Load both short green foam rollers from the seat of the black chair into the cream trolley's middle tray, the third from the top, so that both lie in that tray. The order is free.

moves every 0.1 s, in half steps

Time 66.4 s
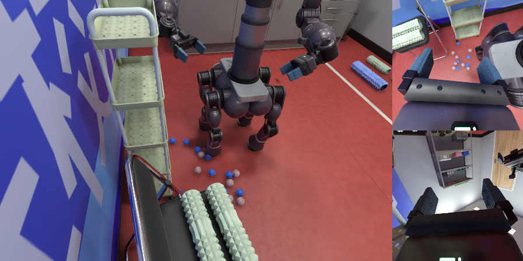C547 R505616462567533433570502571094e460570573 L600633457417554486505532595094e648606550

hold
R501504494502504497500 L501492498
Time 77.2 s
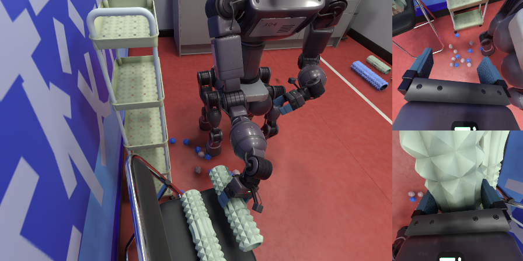C547 R540697343456586473418450474083e547657439 L604677453417555486505532595094e668663542

R505468598490506536500
R501472605490506536500
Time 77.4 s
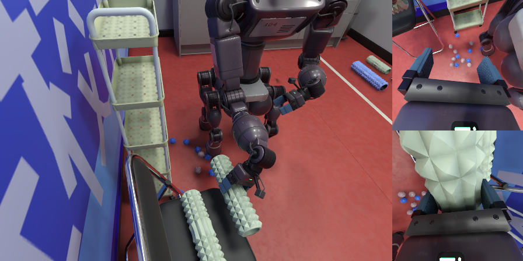C547 R540693354445578471424438478083e549662449 L604677453417555486505532595094e668663542

R498472606492504533500
R489478605494500529500
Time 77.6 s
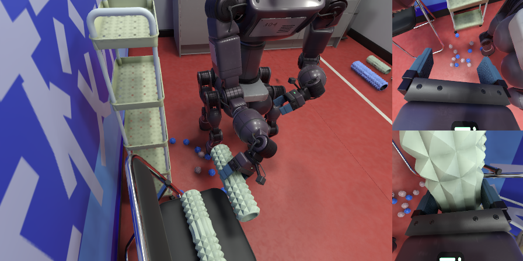C547 R540690365436571469432430480083e549666460 L604677453417555486505532595094e668663542

R481480603494500526500
R472482602497498521500
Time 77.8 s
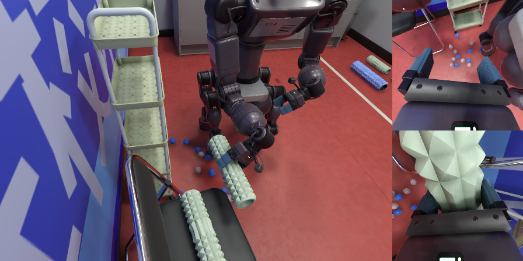C547 R537688376430564467438424482083e547668471 L604677453417555486505532595094e668663542

R466484601497496517500
R457488600499494513500
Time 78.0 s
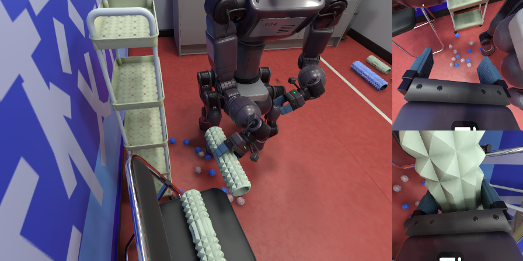C547 R533687387428560466442420481083e545670483 L604677453417555486505532595094e668663542

R451490599499492509500
R448490597500490507500
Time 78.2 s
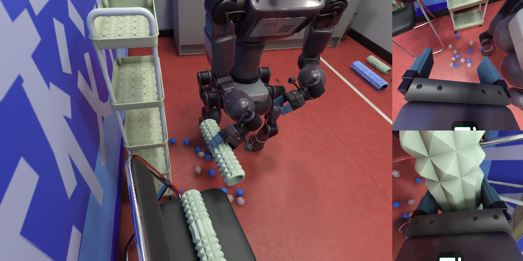C547 R529686395428559464445419480083e541670494 L604677453417555486505532595094e668663542

R447492599501492505500
R447492599501494505500e449480609
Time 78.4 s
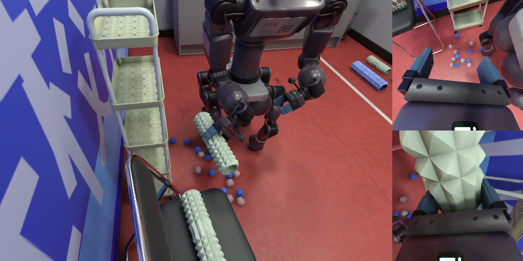C547 R522685408428557461447418477083e536669506 L604677453417555486505532595094e668663542

R445492598499494506500e447474606
R441494595499498506500e454466603
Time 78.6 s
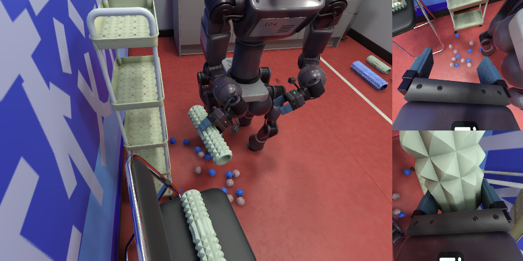C547 R516684419427555459450417477083e530666518 L604677453417555486505532595094e668663542

R440496594499504506500e464460597
R440494594498510508500e471456589
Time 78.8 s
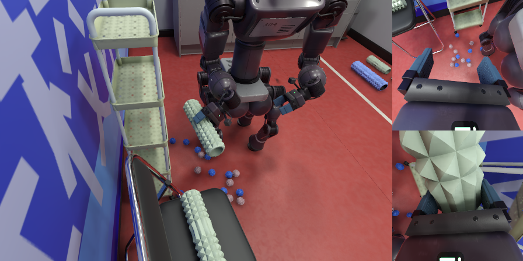C547 R510683429425553461451416479083e526662529 L604677453417555486505532595094e668663542

R437498595497514510500
R435500591496518511500
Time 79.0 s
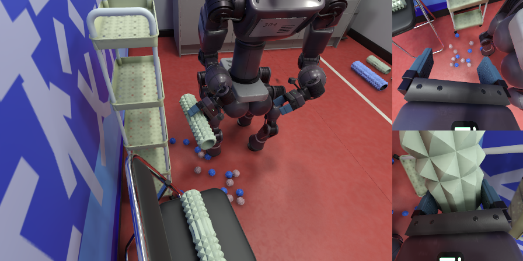C547 R503683439421550464453414482083e523657538 L604677453417555486505532595094e668663542

R431500589496524511500
R431500589497528512500
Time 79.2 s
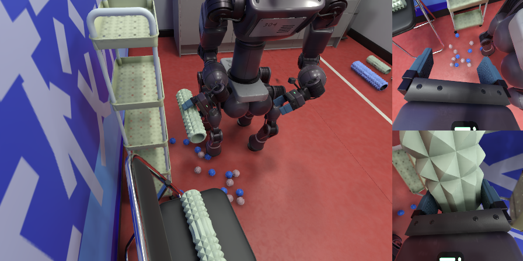C547 R495683448416546471455411488083e523652545 L604677453417555486505532595094e668663542

R429502588497530512500e504464544
R428502590496530514500e501464542
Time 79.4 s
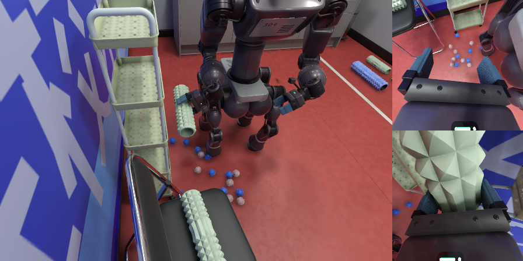C547 R487684458411542481459409494083e523648550 L604677453417555486505532595094e668663542

R432502588496530514500e502468536
R442502575498526511500
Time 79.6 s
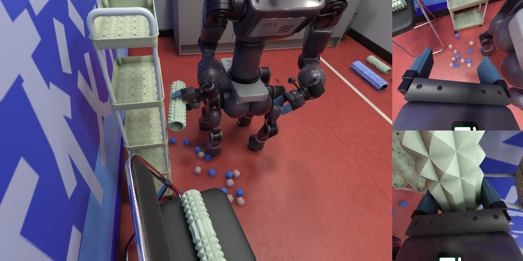C547 R480684467408537490463407499083e523644555 L604677453417555486505532595094e668663542

R455500557499520509500
R477500531501512505500
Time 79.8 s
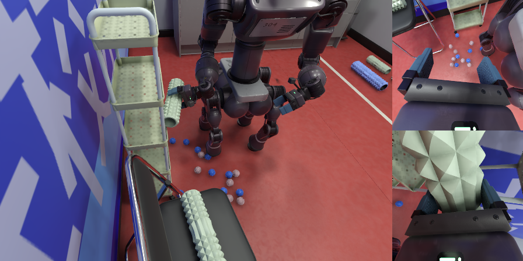C547 R477684471406535495465406501083e524642557 L604677453417555486505532595094e668663542

R494500510
hold
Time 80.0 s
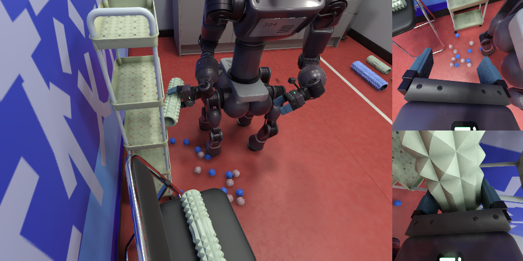C547 R476684473406534497466406501083e524642557 L604677453417555486505532595094e668663542

hold
R487494483499512497500
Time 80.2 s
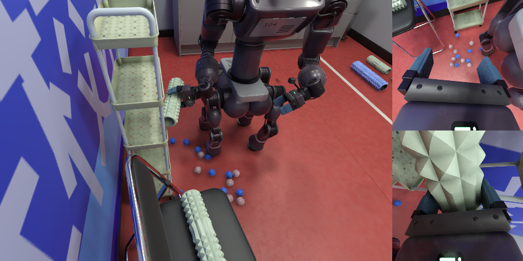C547 R475684473406534498466406501083e524642557 L604677453417555486505532595094e668663542

R470488464498522496500
R459486451495528492500
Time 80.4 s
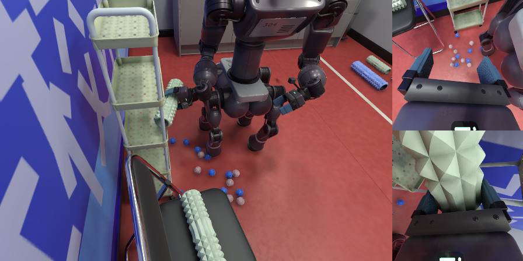C547 R471683468407536507464407506083e524647551 L604677453417555486505532595094e668663542

R455484446496530491500
R458486438495524488500
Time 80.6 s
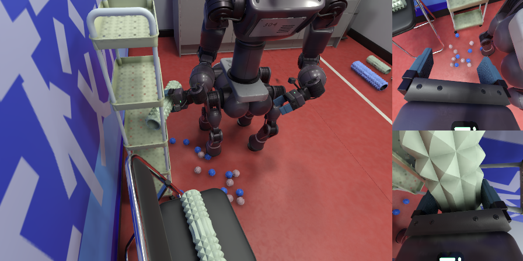C547 R467681462410540516461409511083e523654542 L604677453417555486505532595094e668663542

R460492434496512484500
R463496432493498480500e456528441
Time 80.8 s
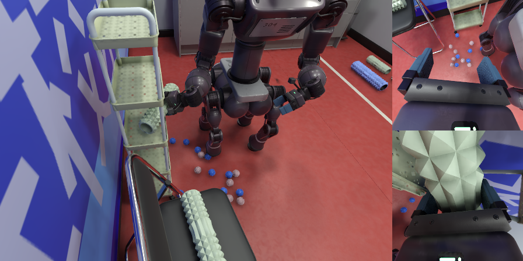C547 R462681455413547518455412514083e520660533 L604677453417555486505532595094e668663542

R468500432492486479500
R470504441493478480500
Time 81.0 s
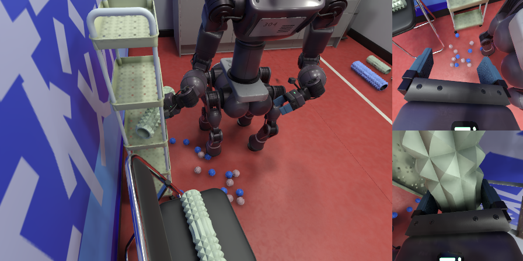C547 R459681448417554511447416513083e515661528 L604677453417555486505532595094e668663542

R471506455497476482500
R468506476498476487500
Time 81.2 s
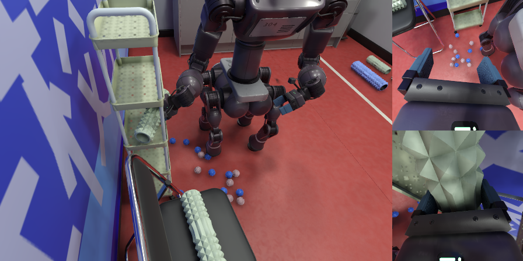C547 R457682444419558505442419510083e510661526 L604677453417555486505532595094e668663542

R463506499499476495500
R461506523499476502500
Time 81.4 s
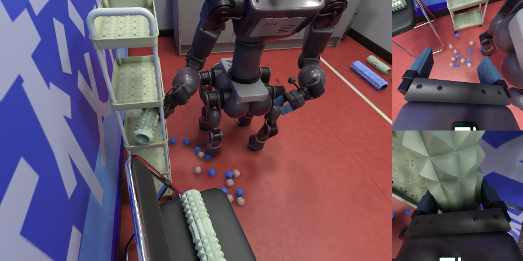C547 R451683444420560496440420504083e506659529 L604677453417555486505532595094e668663542

R458508540500478507500
R456510544500480512500
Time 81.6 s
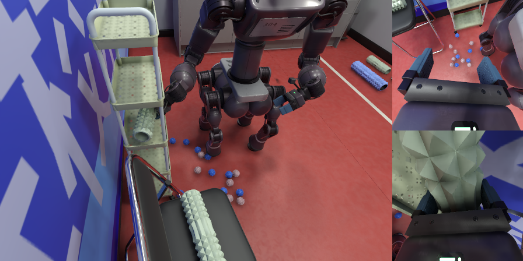C547 R447684449419558490442418499083e504655536 L604677453417555486505532595094e668663542

R458516536499484513500
R462524522499490513500
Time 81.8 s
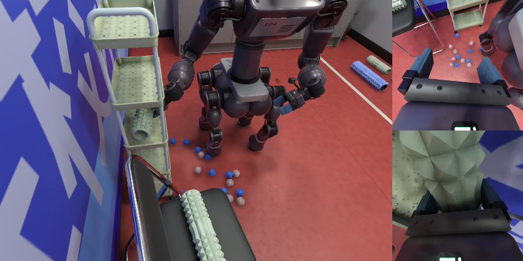C547 R442686452417553485446416497083e502651541 L604677453417555486505532595094e668663542

R465530507499494513500
R474524501498498511500
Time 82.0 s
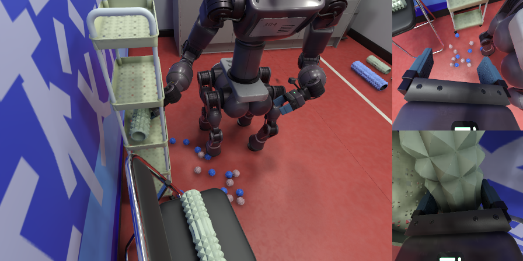C547 R439690452415549483451413496083e501650542 L604677453417555486505532595094e668663542

R482516499500500507511
R491508499500500504500
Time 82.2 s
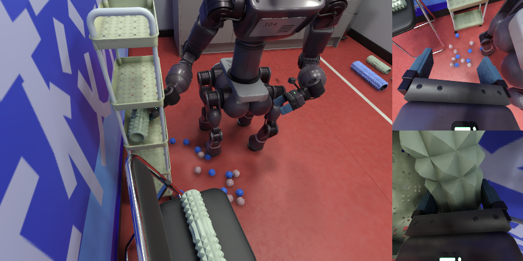C547 R437691452414547483453412496083e501651541 L604677453417555486505532595094e668663542

R496504500
hold
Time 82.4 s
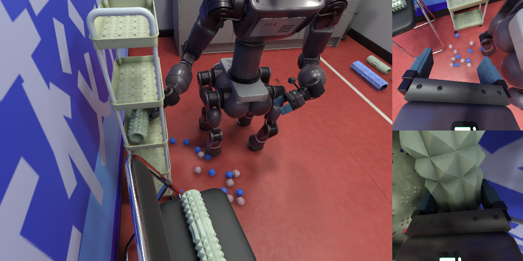C547 R437691452413547483453412496087e501651541 L604677453417555486505532595094e668663542

hold
hold
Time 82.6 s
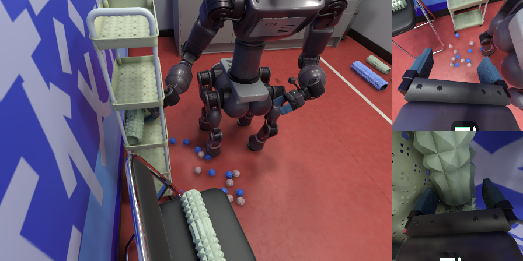C547 R437691452413547483453412496094e501651541 L604677453417555486505532595094e668663542

hold
hold
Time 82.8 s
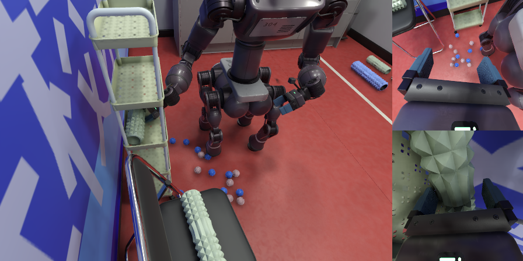C547 R437691452413547483453412496094e501651541 L604677453417555486505532595094e668663542

hold
hold
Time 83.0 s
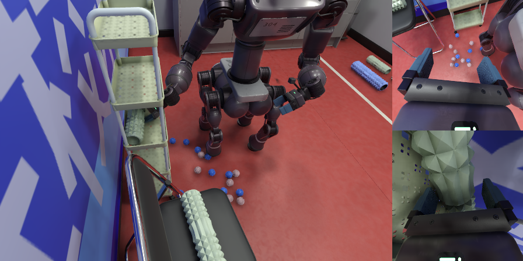C547 R437691452413547483453412496094e501651541 L604677453417555486505532595094e668663542

hold
hold
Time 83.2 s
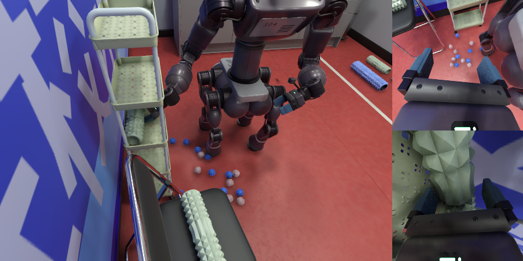C547 R437691452413547483453412496094e501651541 L604677453417555486505532595094e668663542

hold
hold
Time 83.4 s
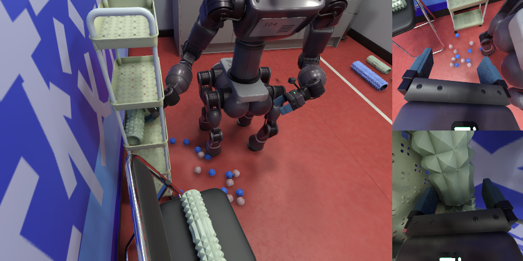C547 R437691452413547483453412496094e501651541 L604677453417555486505532595094e668663542

hold
hold
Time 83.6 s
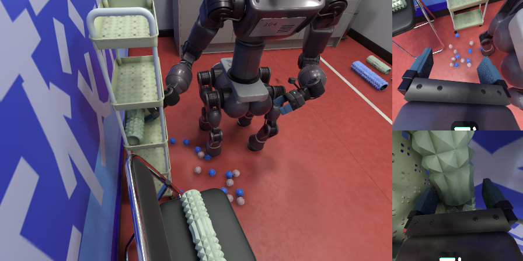C547 R437691452413547483453412496094e501651541 L604677453417555486505532595094e668663542

R500490500
R500480500
